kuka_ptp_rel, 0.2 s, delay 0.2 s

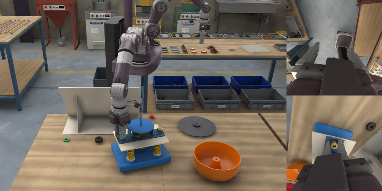R joints 86 57 17 54 0 52 38, 99 -719 145, 0 0 -100, -83 56 0, 25. L joints 18 17 1 112 0 50 -18, 399 300 333, 0 0 -100, 0 -100 0, 94. Torso joints 839. Base. Camera 443 -1801 914, -19 87 -45, 97 22 2

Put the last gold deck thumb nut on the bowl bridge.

R: PTP_REL {A1 0.00, A2 -0.21, A3 0.11, A4 0.20, A5 0.01, A6 -0.13, A7 -0.01}
R: GRIP(39.9)
L: PTP_REL {A1 0.11, A2 0.04, A3 0.01, A4 -0.03, A5 0.04, A6 -0.01, A7 -0.14}
